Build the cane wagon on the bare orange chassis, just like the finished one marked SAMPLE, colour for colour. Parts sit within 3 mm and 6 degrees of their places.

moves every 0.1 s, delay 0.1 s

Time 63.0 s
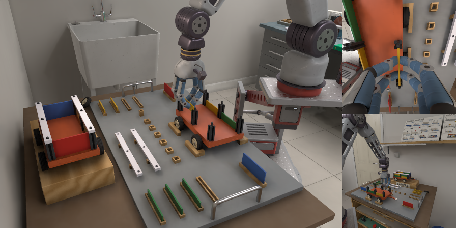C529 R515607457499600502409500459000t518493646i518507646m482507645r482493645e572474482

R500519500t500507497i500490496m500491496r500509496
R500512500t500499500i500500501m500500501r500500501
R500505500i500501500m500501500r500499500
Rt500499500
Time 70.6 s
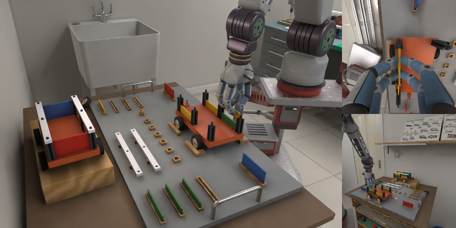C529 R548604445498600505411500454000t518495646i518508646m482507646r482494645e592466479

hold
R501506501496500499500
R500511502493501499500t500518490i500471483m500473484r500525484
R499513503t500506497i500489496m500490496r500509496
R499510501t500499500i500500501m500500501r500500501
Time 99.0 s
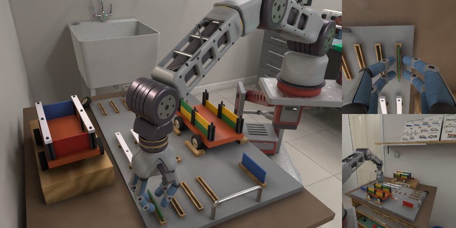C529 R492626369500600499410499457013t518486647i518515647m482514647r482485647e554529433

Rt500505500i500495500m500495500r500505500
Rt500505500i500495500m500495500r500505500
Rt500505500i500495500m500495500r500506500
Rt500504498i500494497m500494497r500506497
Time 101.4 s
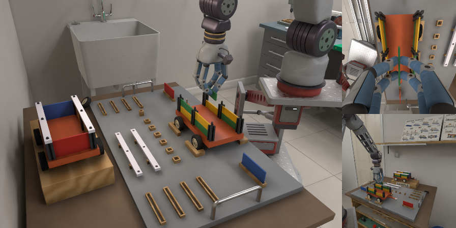C529 R532593457498600505409500458000t518494646i518507646m482507646r482493646e592464487

R510518521
hold
hold
hold
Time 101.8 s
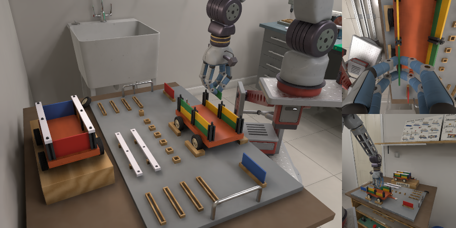C529 R537598468498600507409501458000t518494646i518507646m482507646r482493646e593463490

R500500500
R500501500
R500505500
R501509500500499500500
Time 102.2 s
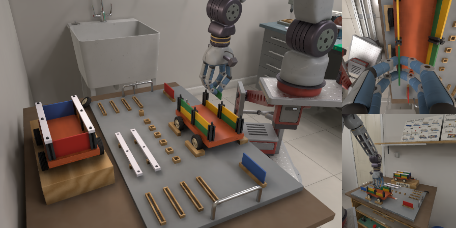C529 R537599468498600507409501458000t518494646i518507646m482507646r482493646e593463490

R501510500
R501509499
R500508499499500500500
R501508499
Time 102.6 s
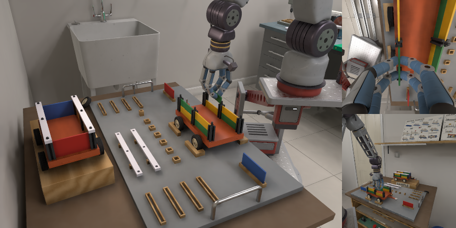C529 R537602468498600507410501457000t518494646i518507646m482507646r482493646e590464489

R501505500
hold
R500500500499500500500
hold
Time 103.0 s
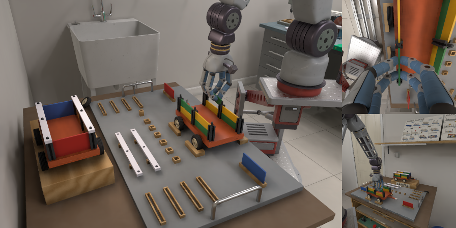C529 R538604467498600506410501457000t518494646i518507646m482507646r482493646e589465488

hold
hold
R499506501497500497500
R499511502495500495500t500518490i500474485m500474485r500525485
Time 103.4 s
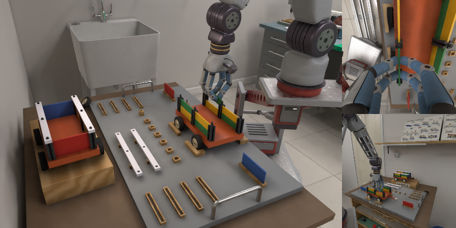C529 R538604467498600505410501457000t518494646i518507646m482507646r482493646e589465488

R498513502t500506497i500490496m500490496r500509496
R500510500498500499500t500499500i500500501m500500501r500500501
R500507500i500501500m500501500r500499500
hold
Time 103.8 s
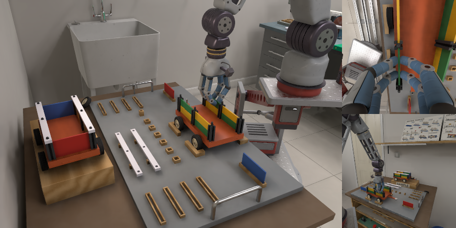C529 R537609468503600500410503457001t518492646i518509647m482508647r482492647e584467488

Rt500500499i500501499m500501499r500500499
Rt500498499i500502499m500502499r500498499
Rt500493500i500506500m500506500r500494500
Rt500492501i500507500m500507500r500492500
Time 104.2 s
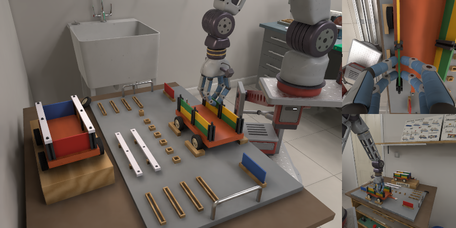C529 R537609468503600500410502457004t518491645i518510646m482510646r482490646e583467488

R500493500t500495501i500504501m500505501r500495501
R500483500
R494474509
R485470522
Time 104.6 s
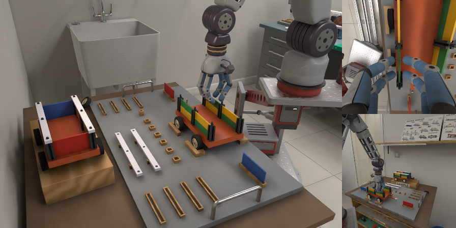C529 R537605468502600500410502457015t518484646i518516647m482516647r482484647e585466489

R475477538
R467491549
R463505555500501501500
R462513557
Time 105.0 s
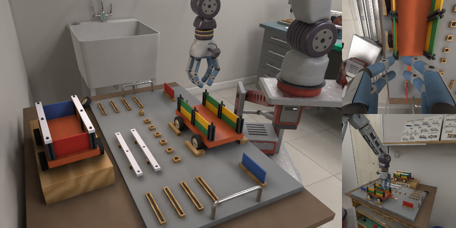C529 R526598483503600500410502457015t518484646i518515647m482516647r482484647e587464496

R463518556
R463522555501500501500
R464524554
R464526553500500502500
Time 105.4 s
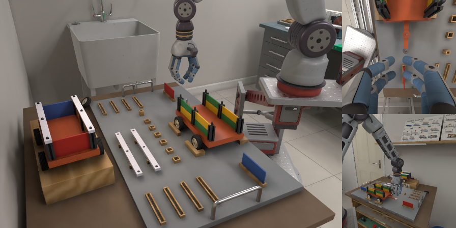C529 R511605505502600499409501458015t518484646i518515647m482516647r482484647e574470505

R470525545
R478521534
R487514520501500501500
R494507509
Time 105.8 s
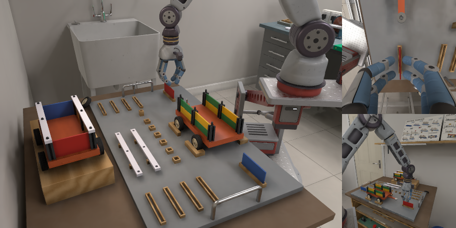C529 R500614522500600499409500458015t518484646i518515647m482516647r482484647e561479514

hold
hold
R500501499
R499508499
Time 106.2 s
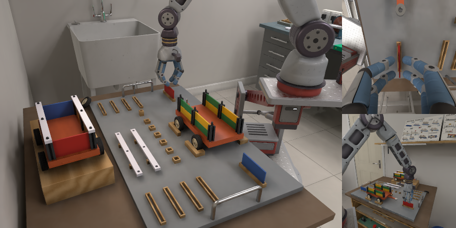C529 R499615523500600499409500458015t518484646i518515647m482516647r482484647e559480515

R499516499t500501500i500498500m500498500r500502500
R499518499t500504500i500495500m500495500r500505500
R500515500t500504500i500495500m500495500r500505500
R500509500t500504500i500495500m500495500r500505500
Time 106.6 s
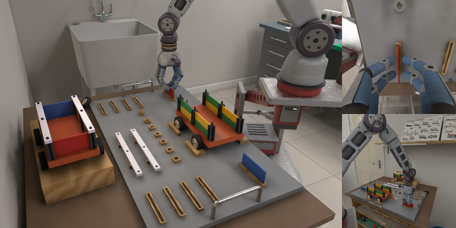C529 R499621522500600499409500458010t518487646i518513647m482514647r482487647e556482515

Rt500504500i500495500m500495500r500506500
Rt500504500i500495500m500495500r500505500
Rt500504500i500494500m500495500r500506500
Rt500501500i500498499m500498499r500503499
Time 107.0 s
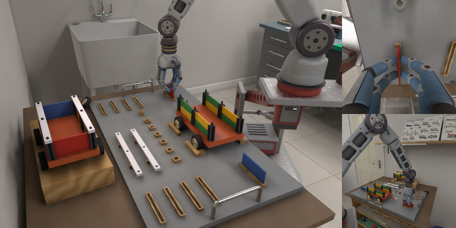C529 R499622522500600499409500458002t518491647i518508648m482509647r482491648e555484515

R500495499500499500500t500510495i500484491m500484492r500517491
R501486498t500519489i500471482m500472482r500529481
R505475490500495501500t500524485i500465476m500465476r500536475
R511467475500488501500
R517465460501481501500r500534477
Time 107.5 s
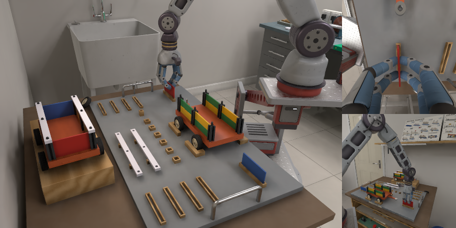C529 R499617521499600499410499455000t518493646i518507646m482507646r482493646e558481514

R521468450501476500500t500522487
R524472445501474500500
R525476444501473501500
R526479443501473501500
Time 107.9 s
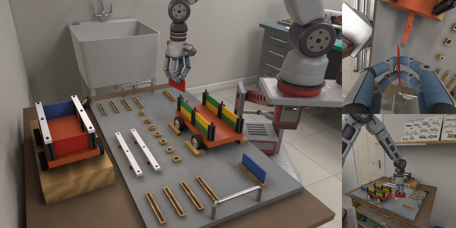C529 R508604503498600501428499431000t518493645i518507646m482507646r482494646e572471504

R526481442500473500500
R525482441500473500500
R525484441500472501500
R526486441500472501500
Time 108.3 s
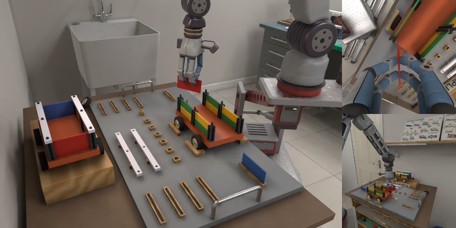C529 R518596480496600501459500409000t518493645i518507646m482507646r482494646e584466496

R526488440500472501500
R526490440500472500500
R526492440500471500500
R525494441500471501500
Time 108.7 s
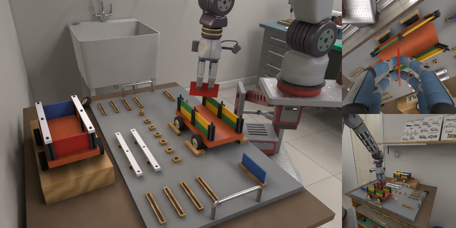C529 R529591456494600501497500400000t518493645i518507646m482507646r482494646e593463489

R525498441500472501500
R521504449500477501500
R515511463500483500500
R508511479500490500500
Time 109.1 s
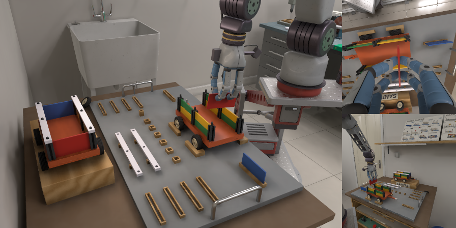C529 R540590434493600499534502406000t518493645i518507646m482507646r482494646e596464481

R504507492
R501502499
R500500501499500500500
hold
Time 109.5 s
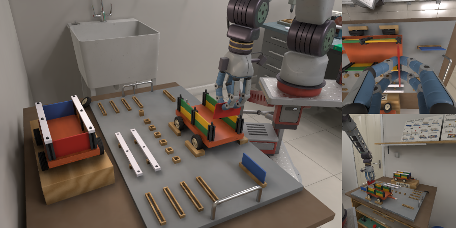C529 R542593429493600499542502409000t518493645i518507646m482507646r482494646e595465477

R500500500
hold
hold
R500505500497500499500
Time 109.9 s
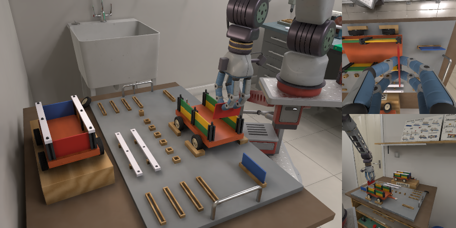C529 R542593429493600498542502409000t518493645i518507646m482507646r482494646e595465478

R501510501495501498500
R501511502
R501509502
R501509501500500499500
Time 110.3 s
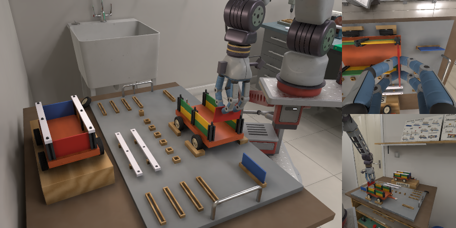C529 R542596429494600494541497409000t518493645i518507646m482507646r482494646e594466478

R501508500501500498500
R500505500
hold
hold
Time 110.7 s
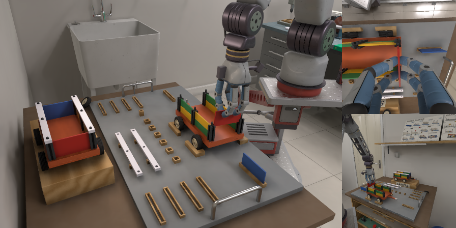C529 R543599429496600495541497409000t518493645i518507646m482507646r482494646e592467476

hold
R499508499501500497500
R497516499502500495500
R497523499502500495500
R499522500501500498500t500517491i500473484m500474485r500527484
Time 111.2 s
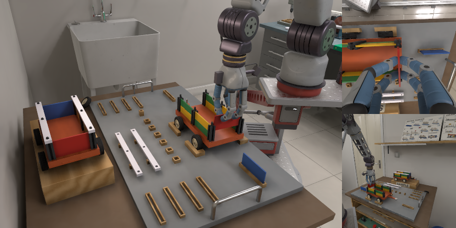C529 R542603429500600497541497409000t518493645i518507646m482507646r482494646e589469474

R500519500t500506498i500490496m500490496r500510496
R500512500t500499500i500500501m500500501r500500501
R500506500i500501500m500501500r500499500
Rt500500499
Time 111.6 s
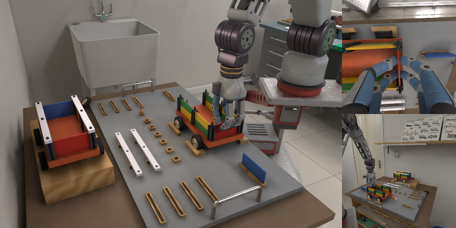C529 R542610429501600497541497409000t518491646i518508647m482508647r482492647e584472470

Rt500500499i500501499m500500499r500500499
Rt500497499i500502499m500502499r500498499
Rt500493500i500507499m500506499r500493499
Rt500492501i500507500m500507500r500491500
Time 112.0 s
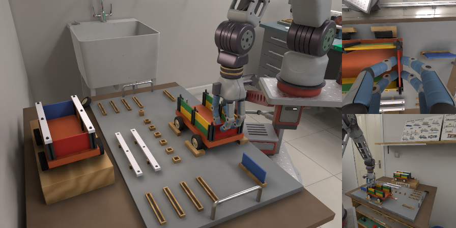C529 R542610429501600497541497409004t518490645i518510646m482510646r482491646e584472469

R500497500t500496501i500505500m500505500r500494500
R500492500i500502501m500502501r500498501
R500486499500501500500
R501482498500503500500
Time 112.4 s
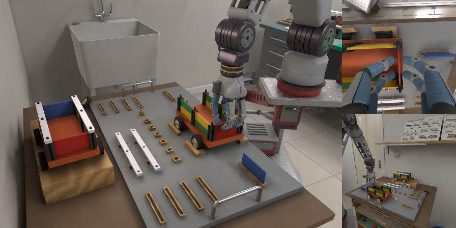C529 R542608429501600497541497409016t518484646i518516646m482516646r482484646e584472470

R503481493500510500500
R506483487501519500500
R510492479501531499500t500500501
R514500473501541499500
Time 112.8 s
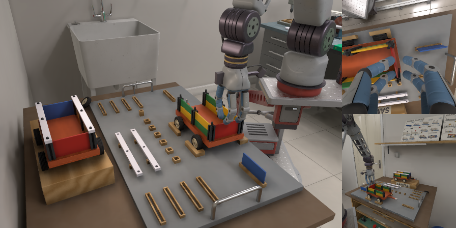C529 R544601425501600498524498403016t518484646i518516647m482516647r482484647e589469472

R516508468500548500500
R516513467501550500500
R515518467500550500500
R515521468500548500500
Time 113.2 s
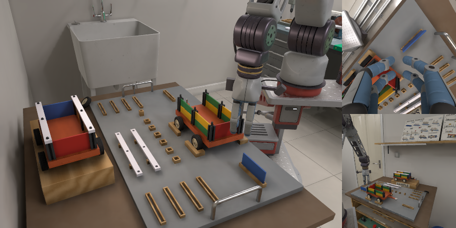C529 R550604413500600499460499408016t518484647i518516647m482516647r482484647e590471465

R515520471500544500500
R512519476500538500500
R509516482500529500500
R506513488500520500500
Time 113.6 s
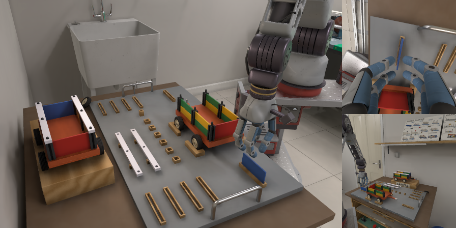C529 R555612402499600500416499445016t518484647i518516647m482516647r482484647e589477455

R504508493499511499500
R501503497499505500500
hold
R500500500500500500500
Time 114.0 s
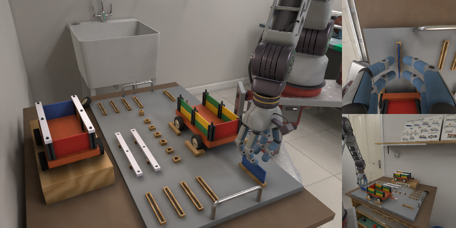C529 R557615400499600499409499458016t518484647i518516647m482516647r482484647e589479451

hold
hold
R500508500
R500515500t500503500i500498500m500498500r500502500
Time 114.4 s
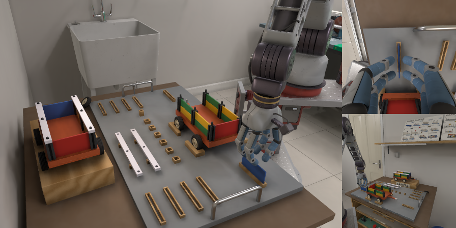C529 R557615400500600499409500458016t518484647i518516647m482516647r482484647e589479451

R500519500t500506500i500495500m500495500r500506500
R500514500i500495500m500495500
R500509500t500506500i500494500m500495500r500506500
Rt500506500i500494500m500495500r500506500
